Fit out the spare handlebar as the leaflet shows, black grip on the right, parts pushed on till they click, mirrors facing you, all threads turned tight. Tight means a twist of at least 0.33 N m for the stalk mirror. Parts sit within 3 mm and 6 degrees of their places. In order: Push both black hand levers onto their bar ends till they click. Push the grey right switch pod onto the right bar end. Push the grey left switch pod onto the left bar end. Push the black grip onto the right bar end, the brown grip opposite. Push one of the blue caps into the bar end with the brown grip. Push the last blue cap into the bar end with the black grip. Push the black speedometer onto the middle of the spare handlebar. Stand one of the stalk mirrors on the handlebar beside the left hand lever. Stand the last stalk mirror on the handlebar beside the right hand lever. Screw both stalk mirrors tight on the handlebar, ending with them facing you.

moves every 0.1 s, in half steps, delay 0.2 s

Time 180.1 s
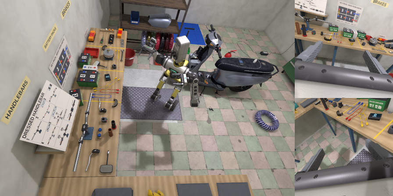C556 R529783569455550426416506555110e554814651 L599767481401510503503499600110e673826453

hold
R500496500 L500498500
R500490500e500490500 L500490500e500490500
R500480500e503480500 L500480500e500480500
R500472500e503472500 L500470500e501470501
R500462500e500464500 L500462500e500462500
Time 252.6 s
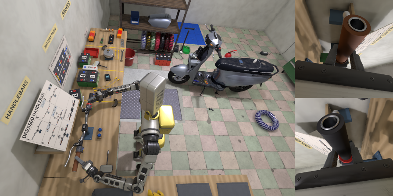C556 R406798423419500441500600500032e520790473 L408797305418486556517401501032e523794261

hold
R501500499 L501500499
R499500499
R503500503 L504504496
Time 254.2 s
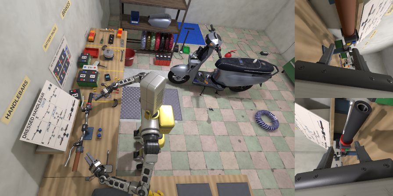C556 R421792427426518435486590541059e528771488 L425805313433499574538414533049e530790255

R511486488533490509500 L516516538469514512500
R513486490533490509500 L518516536471514513500
R511486491531490508500 L518516536471514513500
R511486491531488508504 L516516538471514513497
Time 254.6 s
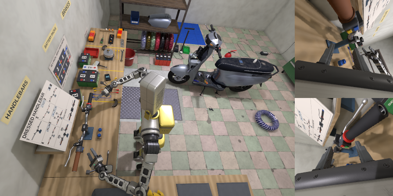C556 R423789424430529435476577560059e525758492 L429808321441510580551428547049e527787253

R511484491530488509500 L516516538471514513500
R511486491530490509500 L516516535471514513500
R511486491531490508500 L516516535471514513500
R510484493531490508503 L516518535471514513500
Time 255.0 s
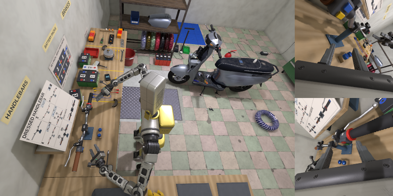C556 R426786422433539437466559573063e524750493 L432812329447523582563446556046e523783251

R510486493531490508500 L516518535469514512500e462464488
R511486491533490509500 L516516535469514512500
R511484491531490511500 L515516534471514513500
R510484493530490509500 L516518535471514513497
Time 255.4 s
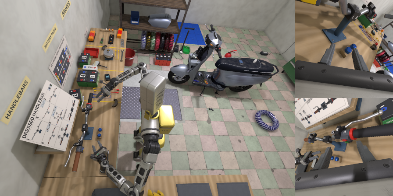C556 R428783421434550443457537582066e523749494 L436816337453537580574466559046e515776249

R510486493531490508500 L518516534471514513500
R510484493531490508504 L518516534471516513500
R510484493531490508500 L518518534468516513500
R508486494528490508500 L515518531471512513500e483518520
